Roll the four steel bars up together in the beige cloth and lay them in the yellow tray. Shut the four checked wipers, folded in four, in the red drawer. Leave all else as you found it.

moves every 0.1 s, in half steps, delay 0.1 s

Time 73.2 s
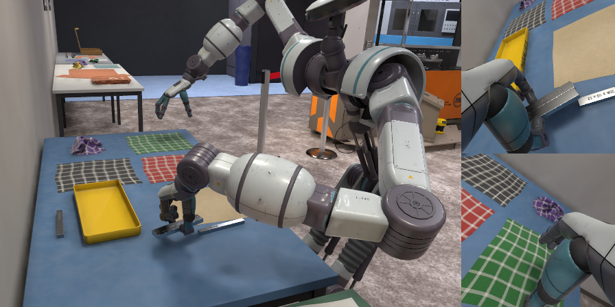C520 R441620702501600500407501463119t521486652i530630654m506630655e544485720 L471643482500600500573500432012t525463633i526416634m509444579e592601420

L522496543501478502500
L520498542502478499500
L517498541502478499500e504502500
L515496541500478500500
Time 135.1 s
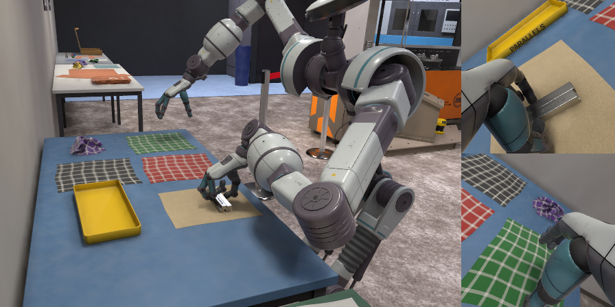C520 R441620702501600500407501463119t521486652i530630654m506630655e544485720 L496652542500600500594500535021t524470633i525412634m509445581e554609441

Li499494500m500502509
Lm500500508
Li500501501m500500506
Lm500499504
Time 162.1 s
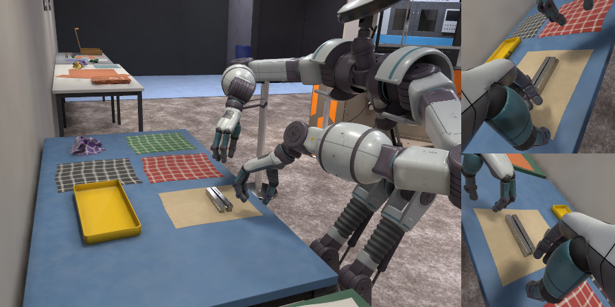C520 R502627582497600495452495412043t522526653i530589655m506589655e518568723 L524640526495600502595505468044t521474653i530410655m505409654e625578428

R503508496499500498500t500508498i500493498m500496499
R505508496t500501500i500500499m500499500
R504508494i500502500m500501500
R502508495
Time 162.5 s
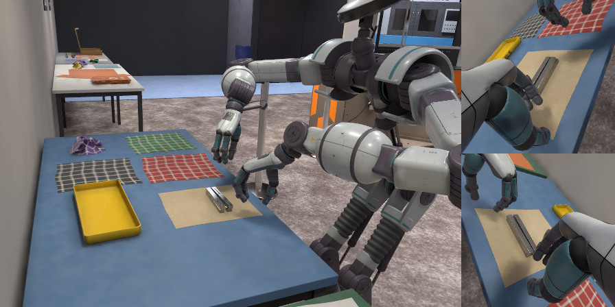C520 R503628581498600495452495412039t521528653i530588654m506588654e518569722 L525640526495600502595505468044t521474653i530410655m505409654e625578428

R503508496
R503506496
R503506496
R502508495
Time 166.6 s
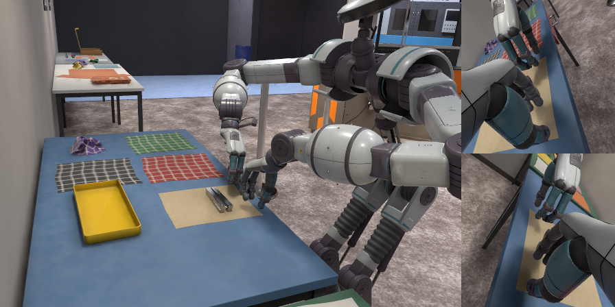C520 R508644573490599491523494403037t521529653i530587654m506588654e511570713 L525643529486599499548506413038t521471653i530413655m505413654e621572428

R505508497502472504500 L503508505496528502500
R504512498501484502500 L501512502498516501500
R500516500 L500516500
R500518500e497500495 L500518500
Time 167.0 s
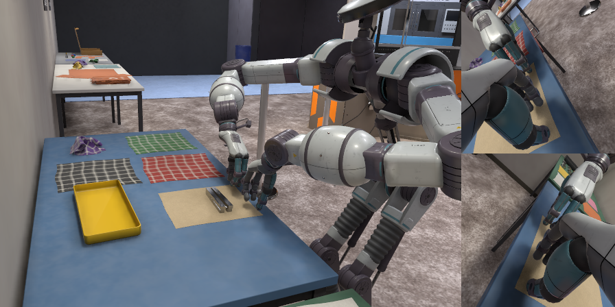C520 R509646573489599490536494407037t521529653i530587654m506588654e509571712 L525645530485599500536506407038t521471653i530413655m505413654e619573428

R500516500 L501516502
R500510500 L500510500
hold
hold
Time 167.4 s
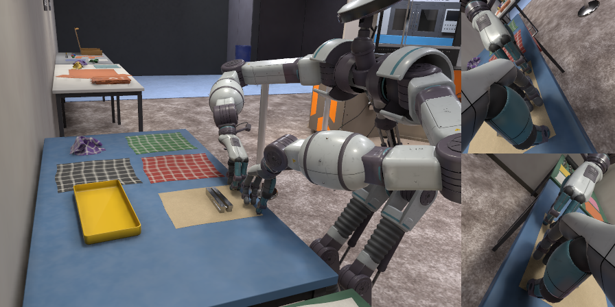C520 R509649573489599490536494407037t521529653i530587654m506588654e509571711 L525648530485599500536506407038t521471653i530413655m505413654e619573429

hold
R500502500 L496502502
R501504497 L494504501
hold
L498500501
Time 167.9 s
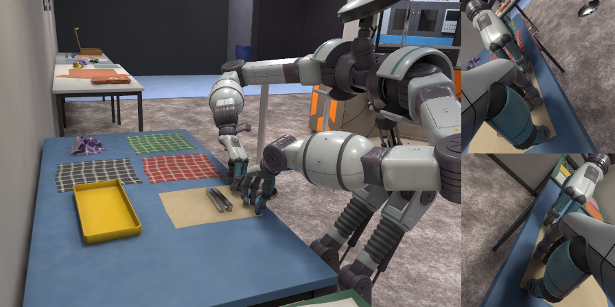C520 R509649572489599490535494407038t521529653i530587654m506588654e509571711 L524649530485599500536505407038t521471653i530413655m505413654e618574429

hold
hold
R500502500 L500502500
R500504500
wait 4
R501504497t500501500i500499500m500499500 L498502501t500499500i500502500m500501500
R500504496t500504500i500495500m500495500 L497502504t500496500i500505500m500504500
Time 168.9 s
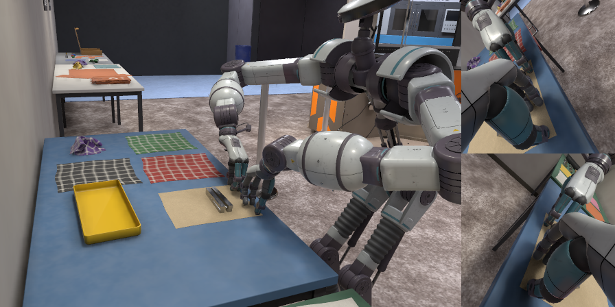C520 R509649572489599490535495407038t521529653i530587654m506588654e509571711 L524649530485599500536505407038t521471653i530413655m505413654e618574429

R501504493 L496502506m500504500
R501504493t501505500i500495500m500495500 L496502506t500496500i500505500m500504500
R501504493t501504500i500495500m500495500 L496502506t500496500i500505500m500504500
R501504493t501505500i500495500m500495500 L498502505i500505500m500504500
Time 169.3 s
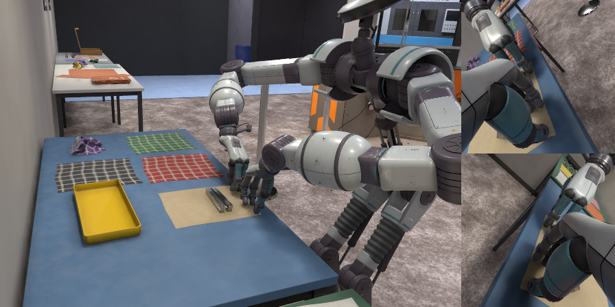C520 R510649571489599491536495407030t521531653i530581655m506582654e508571709 L523649532485599500536505407029t521468653i530419655m506418654e617574429

R502504495t501505500i500495500m500495500 L498502505t501496500i500505500m500504500
R502504495t501505500i500495500m500495500 L498502505t501496500i500505500m500504500
R502504495t501505500i500495500m500495500 L496502506t501496500i500505500m500504500
R501504493t501505500i500495500m500495500 L496502506t500496500i500505500m500504500
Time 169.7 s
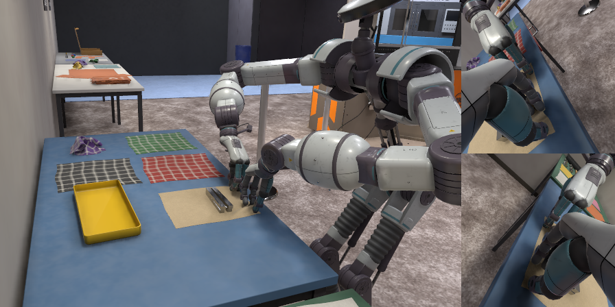C520 R510649570489599491536495407019t521535653i530575655m506575654e508572708 L523649533485599500536505407019t521464653i530425655m506423654e616575430

R503504492t500506500i500495500m500495500 L496502506t500496500i500505500m500504500
R503504492t500506500i500495500m500495500 L498502505t500496500i500506500m500504500
R502504495t501506500i500495500m500495500 L498502505t501495500i500506500m500505500
R502504495t501506500i500494500m500495500 L498502505t501495500i500506500m500505500
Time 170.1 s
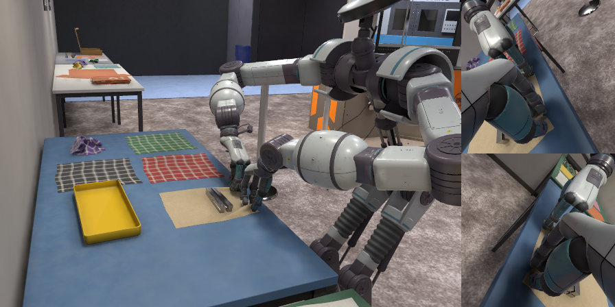C520 R511649569489599491536495407008t520541654i530569655m506569655e507572707 L523649534485599500536505407010t521460653i530432655m506428654e615575430

Rt501507500i500494500m500495500 L497502504t501495500i500506499m500505500
Rt501507500i500494499m500495500 Lt500495500i500505499m500505500
Rt501507500m500495500 Lt500495500m500505500
Rt501508499 L500502500t500494500m500505500
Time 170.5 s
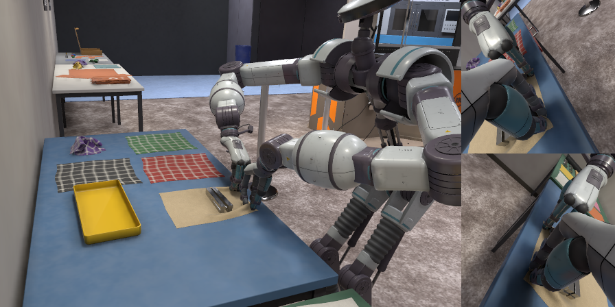C520 R511649568489599490535495407000t521546654i530564655m506563655e507572707 L522649535485599500536505407000t521456654i530437655m506434654e614575430

R499504498t501509499m500499500 Lt500493499m500505500
Rt502517494i499489496m500496497 Lt501492499
Rt504528489i499481492m501492495 Lt501492498i500506498m500502499
Rt505536484i499475489m501488494 Lt503479493i499514495m501505497
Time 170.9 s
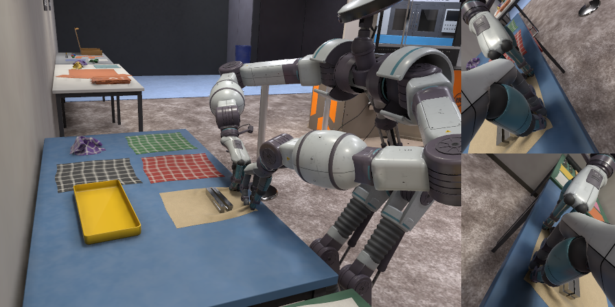C520 R511649568489599490535495407000t520548655i530564655m506562655e507572707 L522649535485599500536505407000t521453654i530436655m505439655e614575430

Ri498476489 Lt504468487i498522490m501509495
Lt505465485i498525489m501510495
hold
hold
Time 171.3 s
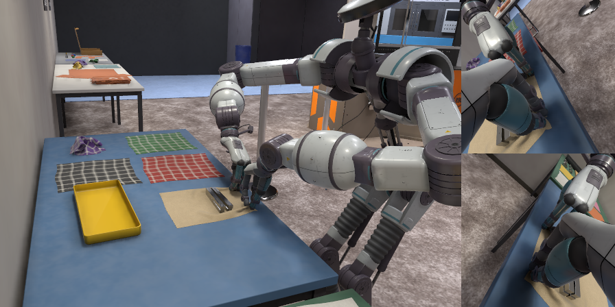C520 R511649568489599490536495407000t520549654i531562655m506561655e507572707 L522649535485599500536505407000t520452654i531438655m505441654e614575430

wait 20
R498502501
R496496500503498496500 L497494499501500497500
R493488499504498494500 L495486498503500492500e489486501
R491482495504500489500 L489482496503500488500
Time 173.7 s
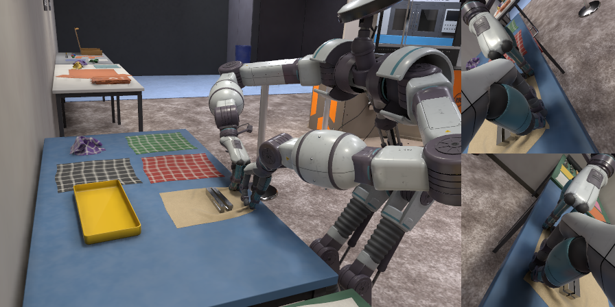C520 R510648568492599492536495407000t520549654i531562655m506561655e506571706 L522647534488599501536505407000t520451654i531438655m505441654e613574430

R488480494506500484500t505529488i498482492m501491495 L487480495506502484500t505472489i498519492m502507497
R481476493509500476500t504523492i498486495m501494497 L484478494509502476500t504479492i498514494m501505497
R479474492509498473500t503520493i499488495 L480476492509502473500t504481494i499513495m501504498
R486484493507498481500t504523492i499485494 L484484494507502481500t505477492i500515494m501506497
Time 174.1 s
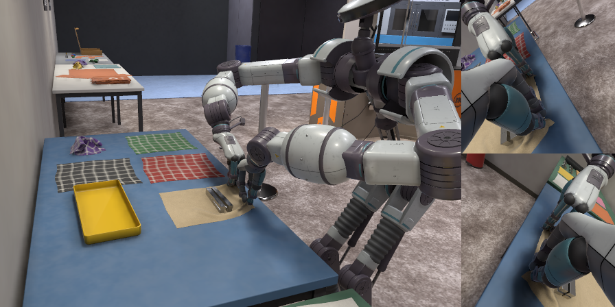C520 R508643567507600497536495407000t520548654i530561654m506561655e503570702 L519643533503600507536505407000t519452654i529438655m505440654e608573432

Rt504527490i499484494m500492496 L493494499503500492500t505474490i499517493m501507496
R500498500t504526490m500493496 Li499516493
Rt503519494i499489496m500495498 Lt504482494i500512496m500504498
hold
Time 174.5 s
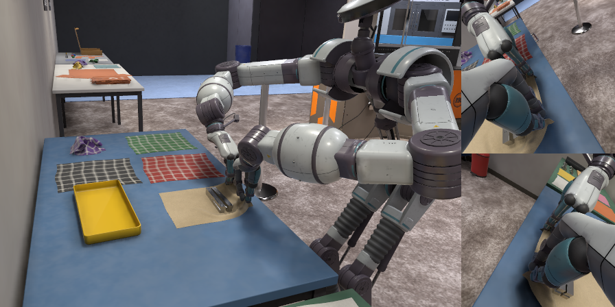C520 R507642567510599499536495407000t520548654i531562655m505561655e503570700 L519642533506599508536505407000t519453654i529438654m505440655e606573432

R500502500 Lt504481494
R500504500m501495497e497494499
L499502498
hold
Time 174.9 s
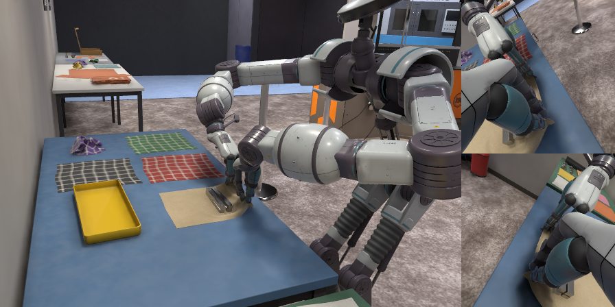C520 R507643567510599499536495407000t519548654i529562655m506561655e502570700 L518642533506599508536505407000t518453654i529439654m505440655e606573432

Rt504521493i500487495m501494497
Rt504519493i500488495
hold
Ri498489496
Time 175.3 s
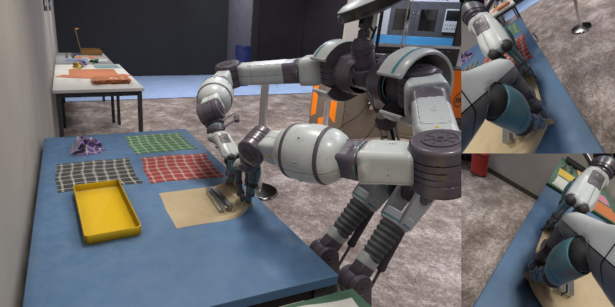C520 R507643567510599499536495407000t520548654i531562655m506561655e502570700 L519642533506599508536505407000t518453654i529439654m505440655e606573432

Rt503519494
hold
hold
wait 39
R492496497502500490500 L493496499503500492500e486494504
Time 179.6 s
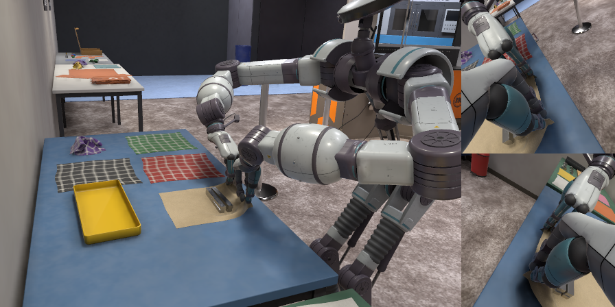C520 R507643567510599499536495407000t519548654i530562655m506561655e502570700 L519642533506599508536505407000t518453654i529439654m505440655e606573432

R486492493507500481500 L485490496508502483500
R480490492508498479500 L479490492508502479500
R480490492508498479500t504521493i499488495 L481492493508502479500t505479493i500511495m501505497
R481490493508498479500 L484490494508500479500t505476492i500514495m501506497
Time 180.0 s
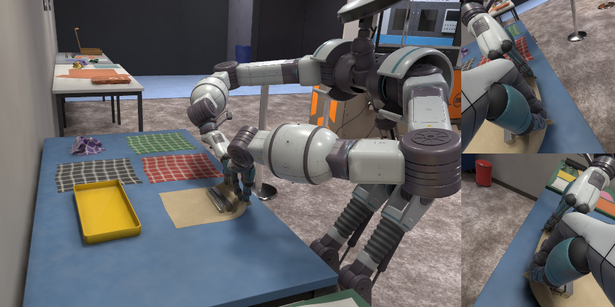C520 R504640565524597504536495407000t519548654i529562655m506561655e500571695 L516640532520597514536506407000t518453654i530439654m505440655e600573434

R484490494508500480500t504524491i500486494m500493496 L484490494506500480500t505473490i499515494m501507496
R484490494508500480500t504521493i500487495m500494497 L481492493506502480500t505470488i498516492m501508495
R481492493508498480500t504519494i499488496 L481492493508502479500t505472489i497516493
R479496492508498479500t504520493i498488495e486504465 L481496493508502479500t506471488i499518492
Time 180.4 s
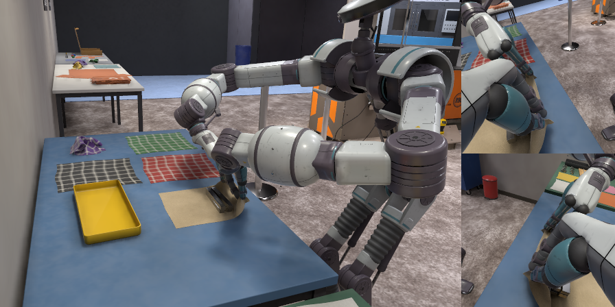C520 R501638564540591511536495407000t519548654i530561654m505561655e497573689 L512637531537591520536505407000t517452654i528438655m505439655e594575437

R479498492508500479500t504521493 L479498492508502479500t508468487i501521491m502510495
R479498492508500480500t504524491i499487494m501493496 L477498493507500481500t508465485i499522490m502511494e466506521
R479500492508498480500t505528490i499485494m501492496 L477498493507500481500e466504521
R478498491508498479500t505531488i499483493m502491495 L478498491506502480500t506468486i498519491m501510494e464506522
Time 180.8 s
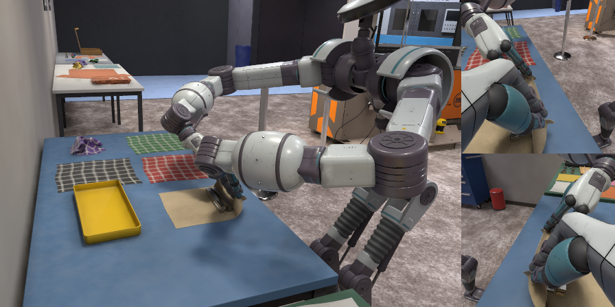C520 R497637563552584515536495407000t519548654i530560654m505561655e494574681 L508637529548584524536506407000t518452654i530440654m506439655e587577441

R478502491508498479500t506534486i499481491m502490494 L478502491508502479500t506467486i498520491m501511494e465512523
R475504490508498480500t506536484i498480490m502489494 L476502491508502479500t507466485i498521490
R473504491508500480500 L476504491506502480500
R473510491508500480500i499479490 L474512492506500480500
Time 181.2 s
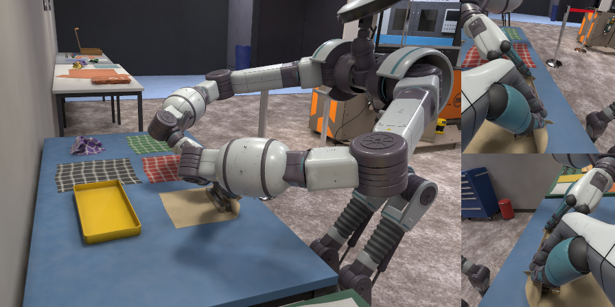C520 R492637561566573521536495407000t519549654i530561654m507562655e492578671 L503637527562573528536506407000t518452654i530439654m505439655e579580447

R472514489508498480500 L474514492506500480500
R472516487508498480500 L474516492506502480500
R472514489507498481500e495514447 L476514491507502481500
R482508495504498489500 L486510493506502488500t507468487i498519491m502510495
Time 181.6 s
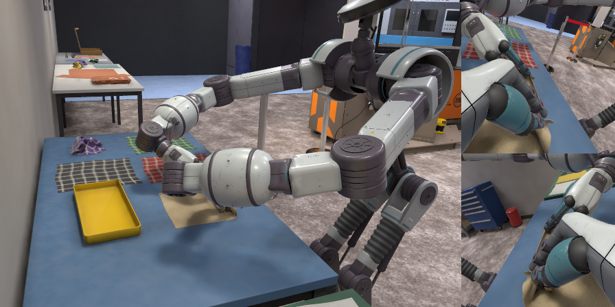C520 R487640559574562525536495407000t519549654i530561654m507562655e491583660 L499639526571563532536506407000t518451654i530439654m505439655e571585454

Lt506471488i498517492m502509495
R503500501500500500500t505530488i499483492m500490494 Lt505478492i498513494m501507496
Rt504523492i499487495m500492496 L501498502498500501500t504483494i497509496m501506497
Rt504519494i500490496m500494497
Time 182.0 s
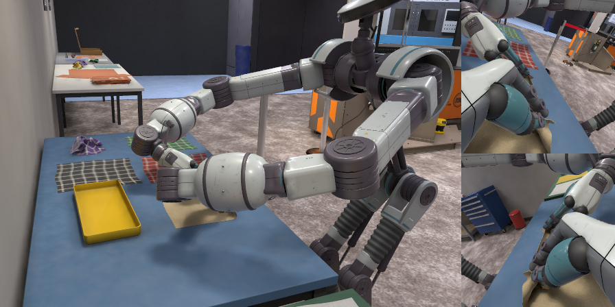C520 R486640559575561526536495407000t519549654i529561654m506562655e491583658 L499639525572562532536506407000t518451653i530438655m505439655e570585455

Li499511496
R499500498 L500500500
hold
hold
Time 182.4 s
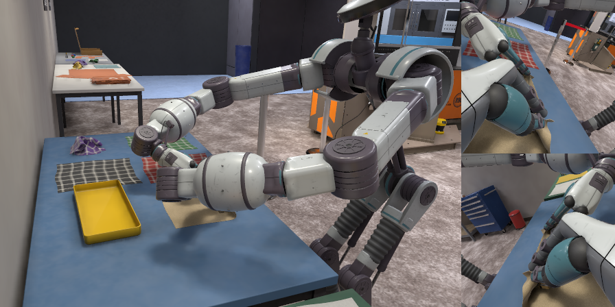C520 R486640558575561526536495407000t519548654i531561654m506562656e491583658 L498639525572562532536506407000t519452654i530439655m506439655e570585455

hold
hold
hold
hold
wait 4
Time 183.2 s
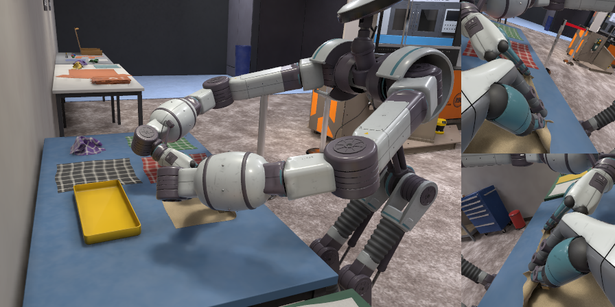C520 R486640558575561526536495407000t519548654i531561654m506562656e491583658 L498639525572562532536506407000t519452654i530438655m506439655e570585455

hold
hold
hold
hold
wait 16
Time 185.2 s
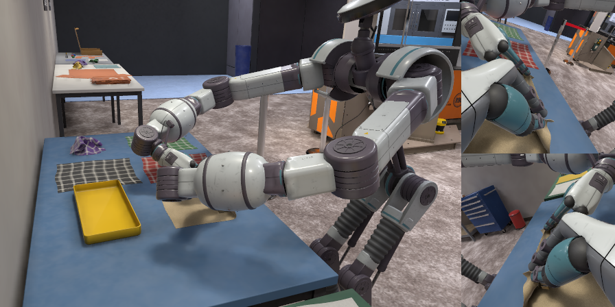C520 R486640558575561526536495407000t519548654i531561654m506562656e491583658 L498639525572562532536506407000t519452654i530439655m506439655e570585455

Lt504481494
Lt505478492i499513494m500507496
Lt504481494i499511496m500506497
hold
Lt504482494
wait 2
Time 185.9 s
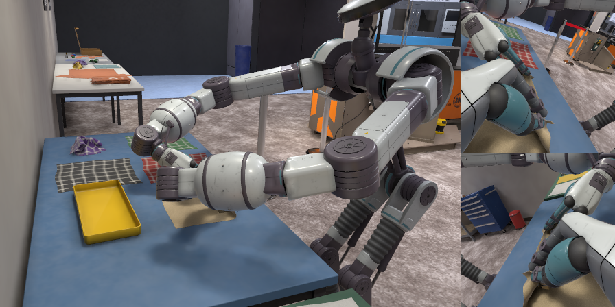C520 R486640558575561526536495407000t519548654i531561654m506562656e491583658 L498639525572562532536506407000t518452654i530438655m505439655e570585455

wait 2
R495502498 L495502498
R488504497 L488504494
R485504496 L486506493
R485504496 L486506493
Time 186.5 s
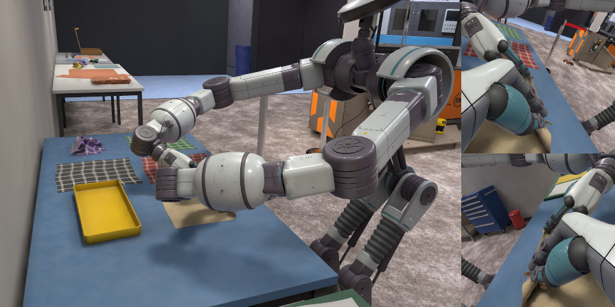C520 R484640558575561526536495407000t519548654i531561654m506562656e491583656 L497640525572562532536506407000t518452654i530438655m505439655e569586457

R486506498 L487506495
R488508497 L488506494
R488508497 L488506494e487496510
R488506497 L488508494e489496510
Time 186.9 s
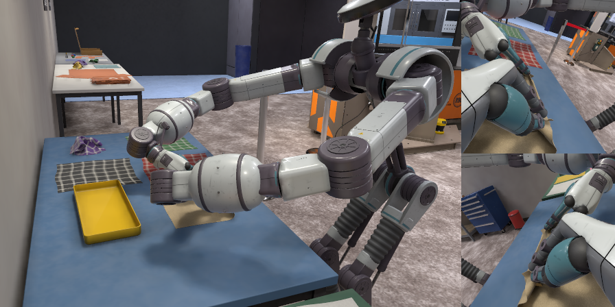C520 R482642557575561525536495407000t519548654i531561654m506562656e491584653 L494641523572562532536506407000t518452654i530439655m505438655e567586459

R492504497 L492504497
hold
hold
hold
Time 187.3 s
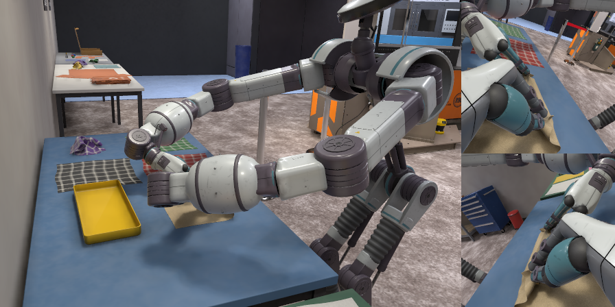C520 R480643557575561526536495407000t519548654i531561654m506562656e491584652 L493642523572562532536506407000t518452654i530439655m505438655e566586460

hold
hold
hold
R498498501
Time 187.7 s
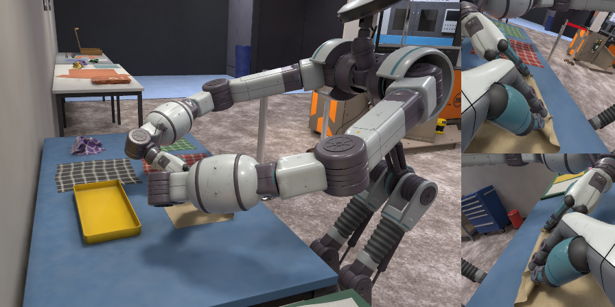C520 R480643557575561526536495407000t519548654i531561654m506562656e491584652 L493642523572562532536506407000t518452654i530439655m505438655e566586459

hold
hold
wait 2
Lt505480493i499511495
Lt505482494i499510496
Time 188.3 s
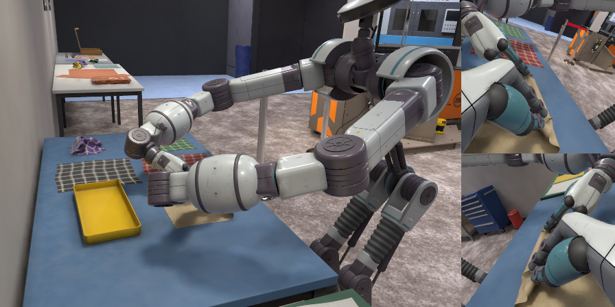C520 R480642557575561526536495407000t519548654i531561654m506562656e491584652 L493642523572562532536506407000t518452654i530439654m505438655e566586459

Lt505481494i499511496
Lt505482495
hold
Lt505482494i499510496
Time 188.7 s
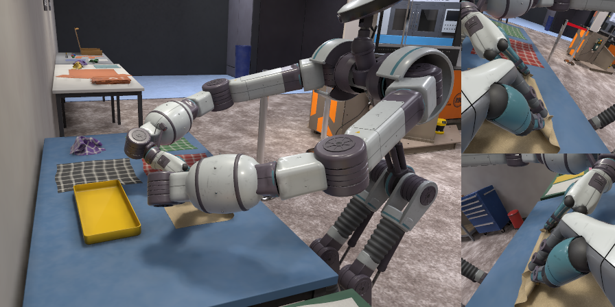C520 R480642557575561526536495407000t519548654i531561654m506562656e491584652 L493642523572562532536506407000t518452654i530439654m505438656e566586459

hold
Lt505481494
hold
hold
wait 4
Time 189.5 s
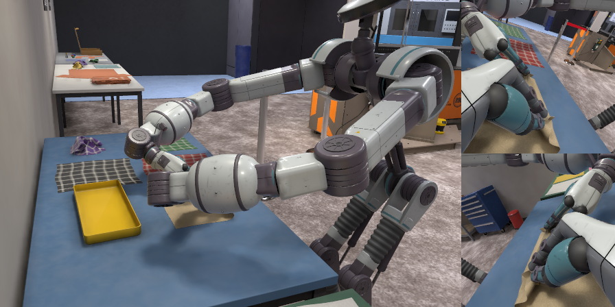C520 R480642557575561526536495407000t519548654i531561654m506562656e491584652 L493642523572562532536506407000t517452654i530440654m505438656e566586459

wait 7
Lt506482494m501506496
Rt503510496i499498499m499501498 Lt505490497i499500500m501499498
Rt502494498i499515502m499513500 Lt504506499i500486502m501487500
Rt502482500i499523501m500518500 Lt504517500i500475501m501483500
Rt502480500i499523500m500522501 Lt504520500i500476499m500479500
Rm500513499
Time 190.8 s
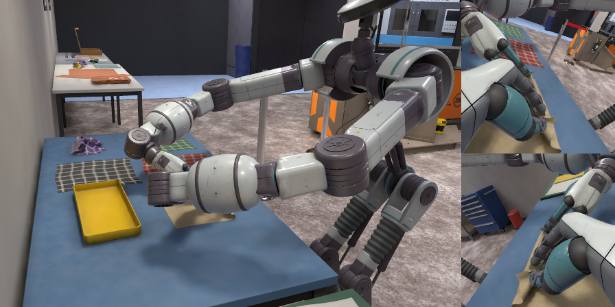C520 R480642557575561526536495407026t521534654i530581655m506580655e491584652 L493642523572562532536506407025t521465654i530419655m506421655e566586459

Rt500495499i500505499 Lt500505500i500495500m500493500
Rt500499500
hold
hold
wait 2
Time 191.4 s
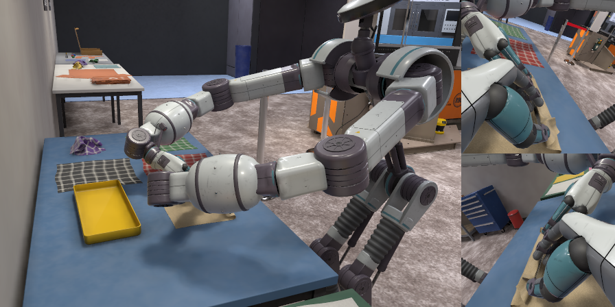C520 R480642557575561526536495407036t521529653i530586654m506586654e491584652 L493642523572562532536506407036t521470654i530414655m506413655e566586459

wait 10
R491494500500500504500 L493492494499500503500
R482488500497500508500 L485486487497500508500
R478484500496502511500 L482484484496500511500
R478486500496502511500 L484486485496500511500
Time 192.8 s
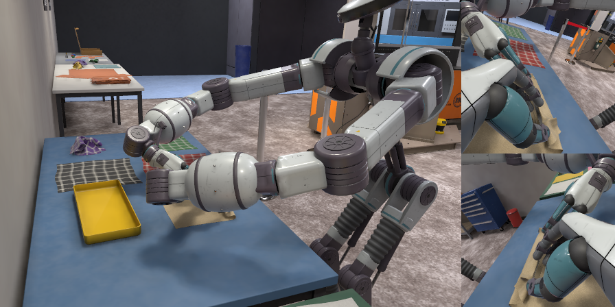C520 R477641557572564525536495407036t521529653i530586654m506586654e490582653 L491640521570565531536506407036t521470654i530414655m506413655e565584459

R476484500496500511500 L482484486496498511500
R476484500496500511500e495478503 L482486484494498512500
R475488499493500519500e495474513 L480490485492500520500
R474492497490502529500e497474526 L478492486490498529500e512472479
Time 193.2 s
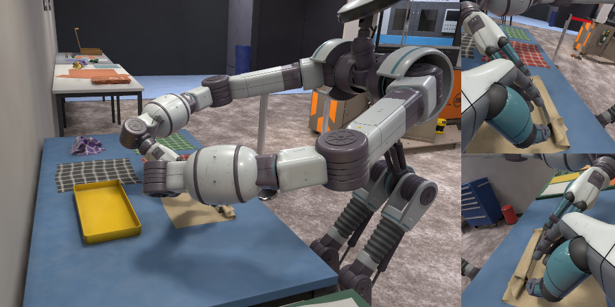C520 R471638556565573522536495407036t521529653i530586654m506586654e489578654 L486638517562573528536505407036t521470654i530414655m506413655e566581458

R474492497487502533500e500476533 L476490487489498532500
R476492496487502533500e501478535 L479492488489498532500
R474496497487502533500 L479496488489498534500
R473494495487502533500 L477494484489498534500
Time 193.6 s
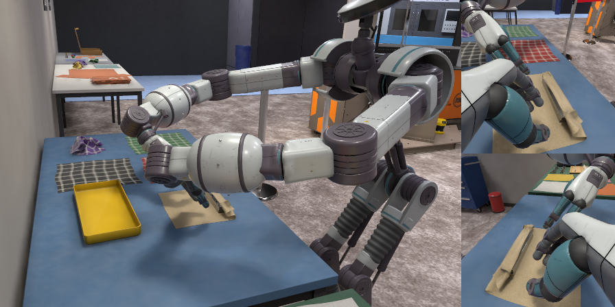C520 R466638555548586514536495407036t521529653i530586654m506586654e489574661 L481637515545587522536505407036t521470654i530414655m506413655e570576452

R473494495489502532500 L478494486488498535500
R477496498489502532500 L480496490489498532500
R487496500492502520500 L488498493493498519500e515488486
R496498500
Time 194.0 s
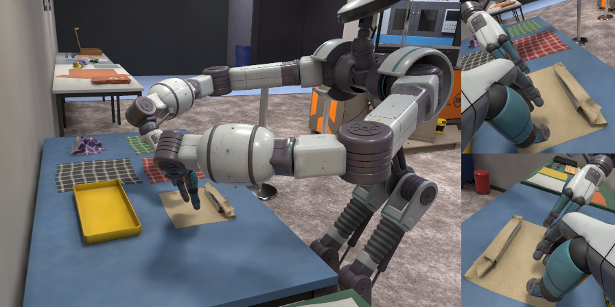C520 R459637554527596506536495407036t521529653i530586654m506586654e490571667 L476636511524596514536505407036t521470654i530414655m506413655e575573448

L499500498501500502500
L499502498
hold
R500500500499500503500 L500500500499500503500
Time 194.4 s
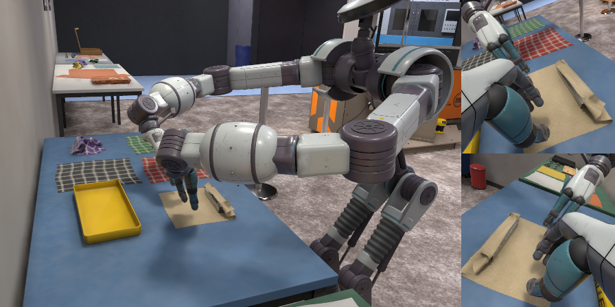C520 R459637554527596505536495407036t521529653i530586654m506586654e490571667 L475636511522596514536506407036t521470654i530414655m506413655e575573448

R493508499497502512500e502492513 L492508497494500512500
R483514497493502523500e503494521 L481516493491498522500
R478518495489502528500e506500526 L478518491491498527500
R479518492487502528500 L478518491491498528500
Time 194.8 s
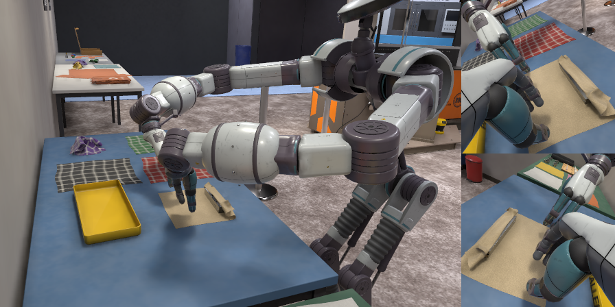C520 R455640553513599500536495407036t521529653i530586654m506586654e491571671 L472639509509599509536505407036t521470654i530414655m506413655e577573446

R480518494490502529500 L479518492490498531500
R480518496490502529500 L480520492490498529500
R485520496491500524500 L483520492491498524500e515502490
R488520497494500516500 L487518495494500516500
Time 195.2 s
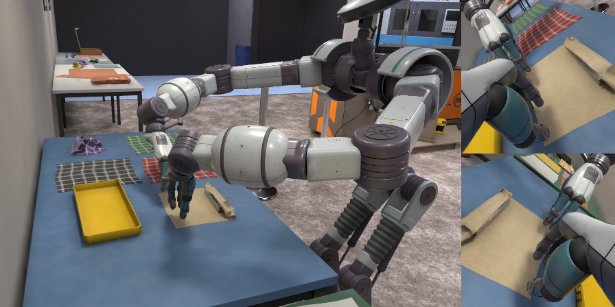C520 R451643551495600493536495407036t521529653i530586654m506586654e492572676 L467643507491600502536505407036t521470654i530414655m506413655e582575444

R493518499495500509500 L492516497496500511500
R497518499 L497518499
R500516500 L500516500
R500514500 L500514500
